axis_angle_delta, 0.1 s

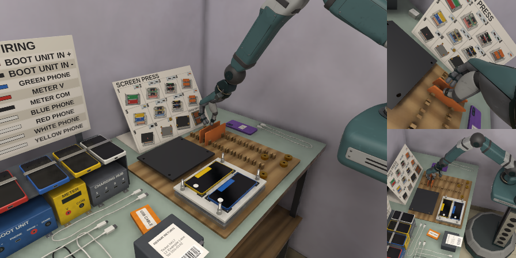R 654 93 111, -8 -1 -100, 99 14 -8, 13, tips 16 34 123, 23 62 125, 7 61 125. Base. Camera -30 735 563, 69 -56 -46, -63 -78 1

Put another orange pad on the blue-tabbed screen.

position: 3.1 -3.5 -0.1; rotation: -0.44 -0.89 0.10 5.2; gripper: 1.7; thumb: -0.1 -0.3 0.1; index: 0.1 0.0 0.1; middle: 0.0 0.1 0.0
